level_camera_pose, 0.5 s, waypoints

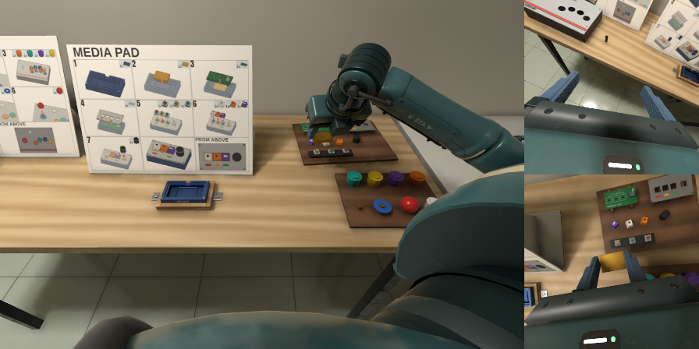R 140 335 474, -6 87 49, 99 -1 13, 43. L -517 246 74, -19 64 74, 97 1 25, 110. Base. Head -29 45. Camera 454, 0 71 71, 100 0 0
R535584368494587549599499513043 L371562269481564574597501525110 B500500500 E500500

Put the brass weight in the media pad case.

R491583352498586550600499506032
